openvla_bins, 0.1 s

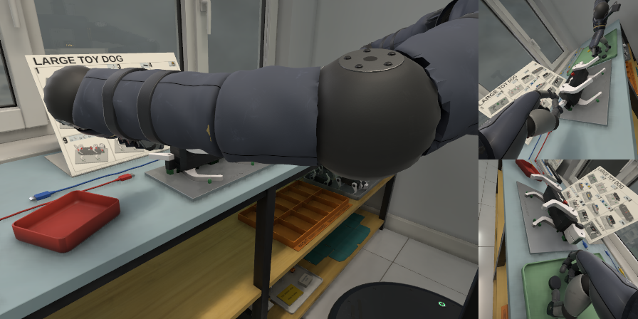R 150 -43 889, -2 93 37, -100 0 -5, 21, tips 17 22 106, 17 72 107, 6 43 74, -10 40 66, -21 39 59. L -166 -3 560, 1 72 69, -5 69 -72, 0, tips 33 -78 94, 29 -110 121, 6 -40 64, -10 -38 59, -22 -37 55. Base. Camera 1024, 2 -93 -37

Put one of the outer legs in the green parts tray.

128 118 124 128 128 128 56 128 128 128 128 128 128 128 128 128 128 128 128 128 128 128 128 128 128 128 128 128 0 128 128 128 128 128 128 128 128 128 128 128 128 128 128 128 128 128 128
